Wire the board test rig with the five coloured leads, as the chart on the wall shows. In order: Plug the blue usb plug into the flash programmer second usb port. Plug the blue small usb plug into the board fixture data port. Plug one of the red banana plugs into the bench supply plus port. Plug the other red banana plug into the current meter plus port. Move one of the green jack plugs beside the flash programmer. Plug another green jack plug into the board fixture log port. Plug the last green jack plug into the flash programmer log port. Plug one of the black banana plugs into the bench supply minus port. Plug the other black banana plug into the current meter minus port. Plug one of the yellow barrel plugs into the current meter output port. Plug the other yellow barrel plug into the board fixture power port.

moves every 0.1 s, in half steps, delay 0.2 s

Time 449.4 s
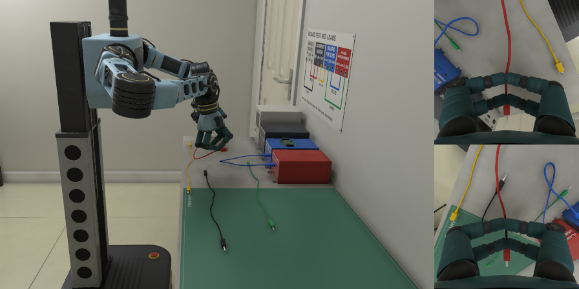C518 R502598537520598501572485567000t519494607i519503605m481506608r481494608e451540470 L500598601524597489422526556000t519504609i519493609m481494607r481506607e473559680

R531482594496450492500 L535488545510546494500
R533486594496450494500 L537492545512544496500
R535490593494450494500 L537498545514544500500
R535494591494450496500 L537500545514544502500e494474520
R537496593494450496500 L537504545516544502500
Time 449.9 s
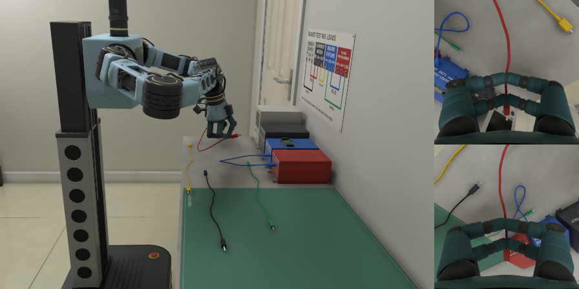C518 R509594553524597505548484586000t519494607i519503605m481506608r481494608e467543480 L506595608524596487442525577000t519504609i519493609m481494607r481506607e471554688

R537498593496450496500 L537506545516544502500
R537498591496450496500 L539508543518544504500
R535498589496452496500 L539514541518544508500
R531498578496458496500 L539528537516542514500
R525498564496466498500 L536546529514538522500
